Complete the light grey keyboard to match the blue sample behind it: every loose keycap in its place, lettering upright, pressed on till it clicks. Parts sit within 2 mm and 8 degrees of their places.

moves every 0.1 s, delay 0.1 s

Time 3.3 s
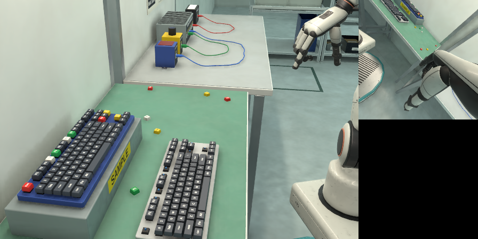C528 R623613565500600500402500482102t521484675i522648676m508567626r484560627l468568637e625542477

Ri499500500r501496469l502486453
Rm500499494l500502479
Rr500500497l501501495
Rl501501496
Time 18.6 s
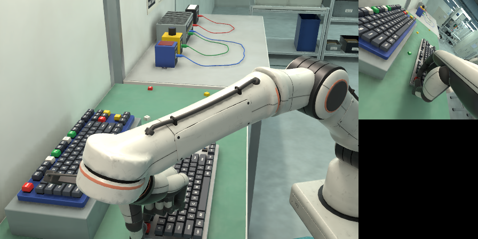C528 R481634388501600505529494596001t525549655i526581657m509563589r486561579l469559573e561568410

Rt500495500i499506500m500499504r500499502l500499502
R501498501t500497499i499505499m500499508r500495505l500500504
R501494498496500503500m500500508r500498508l501497507
R502491494492500505500m500500509r500499505l501499504
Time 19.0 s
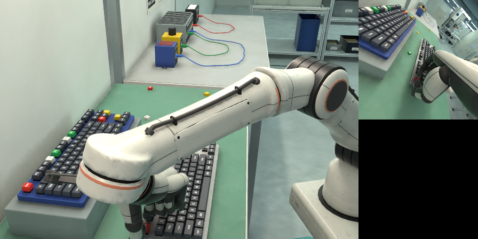C528 R481633388501600505529495596008t525546655i525587657m509562595r486557583l469559576e562567410

R502493493490500506500m500499507r500500503l501497505
R502497493491500506500m500499505r500500503l501498504
R501498495494500504500m500500503r500500503l501498504
Rr500500503l501500503
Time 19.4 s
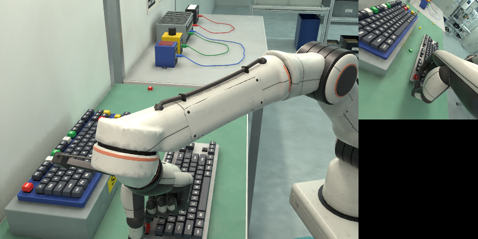C528 R480632384492599492529510595008t525546654i525588657m509561604r486557589l470555582e567561414

Rr500500503l500501502
Rr500500503
hold
R501504501
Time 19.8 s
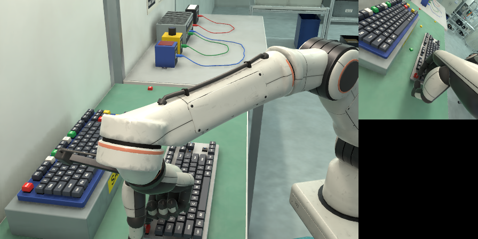C528 R480631383492599491529511595008t525546654i525588657m509562605r486557593l470556585e567561414

R501508501m500500501
R501511501
R501511501
R501511500499499500500
